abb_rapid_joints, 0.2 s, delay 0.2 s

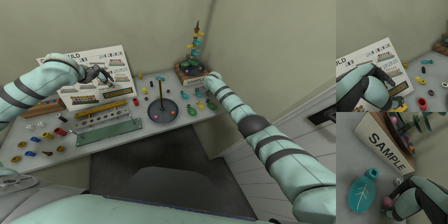R joints 61 16 -31 44 31 -71 52, 684 -184 13, -2 -21 -98, 100 -7 0, 8, tips 13 25 104, 13 52 105, 5 37 60. L joints 26 77 -13 121 78 -79 101, 497 322 216, 18 -38 -91, -90 -43 0, 15, tips 13 -20 104, 13 -59 105, 5 -37 62. Torso joints 259. Base. Camera 125 11 573, 55 8 -83, 12 -99 -1
T_ROB_R: MoveAbsJ [60.7,16.0,-31.5,43.9,30.6,-71.2,52.2], vmax, fine, tool0;
T_ROB_R: g_MoveTo 7.5;
T_ROB_R: Set_thumb [12.5,24.5,104.1];
T_ROB_R: Set_index [12.8,52.4,105.3];
T_ROB_R: Set_middle [5.2,36.9,60.3];
T_ROB_L: MoveAbsJ [26.4,77.4,-13.1,121.4,78.1,-78.8,101.2], vmax, fine, tool0;
T_ROB_L: g_MoveTo 15.3;
T_ROB_L: Set_thumb [12.5,-19.9,104.3];
T_ROB_L: Set_index [12.9,-58.8,105.1];
T_ROB_L: Set_middle [5.4,-36.7,62.0];
Set_torso [258.8];
Set_base [0.0,0.0,0.0];

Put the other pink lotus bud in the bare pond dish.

T_ROB_R: MoveAbsJ [60.0,16.6,-31.0,47.3,31.7,-73.3,51.3], vmax, fine, tool0;
T_ROB_R: g_MoveTo 0.0;
T_ROB_R: Set_thumb [12.9,31.8,102.7];
T_ROB_R: Set_index [13.7,45.8,103.4];
T_ROB_R: Set_middle [5.2,36.9,57.1];
T_ROB_L: g_MoveTo 15.0;
T_ROB_L: Set_thumb [12.0,-20.0,104.5];
T_ROB_L: Set_index [12.8,-59.0,105.2];
T_ROB_L: Set_middle [5.5,-36.6,62.5];
Set_base [0.0,0.1,0.0];
